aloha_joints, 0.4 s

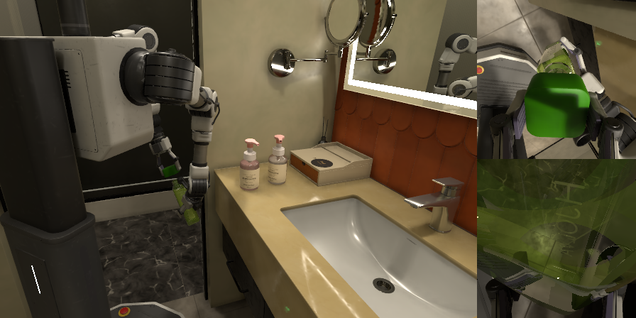R joints 75 -19 85 -26 41 -30, 455 1 637, 33 48 -81, 92 -36 16, 62. L joints 108 -17 109 107 -29 109, 451 71 817, 0 -40 -92, 34 -86 38, 58. Torso joints 735. Camera -481 -676 1327, 84 39 -37, 42 -91 1
[1.889, -0.304, 1.909, 1.865, -0.512, 1.909, 0.60, 1.317, -0.337, 1.485, -0.447, 0.716, -0.518, 0.65, 0.735]

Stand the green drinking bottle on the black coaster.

[1.807, -0.330, 1.831, 1.907, -0.495, 1.899, 0.50, 1.317, -0.337, 1.486, -0.448, 0.717, -0.517, 0.55, 0.735]
